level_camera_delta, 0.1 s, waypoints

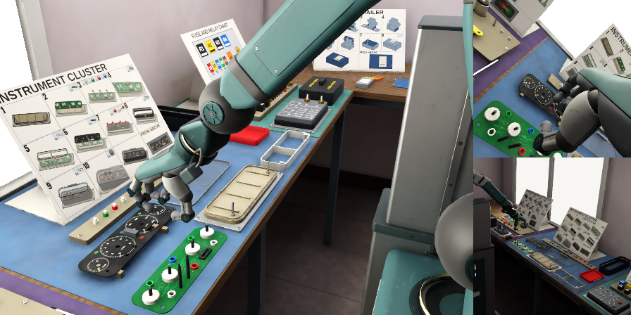R -123 388 590, 0 100 4, -89 -2 45, 23, tips 17 21 106, 17 73 108, 6 44 74. Base. Camera 514, 0 43 90, 100 1 0

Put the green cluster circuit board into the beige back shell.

R502543498500500500501t500500500i500500499m500500500 B501500500
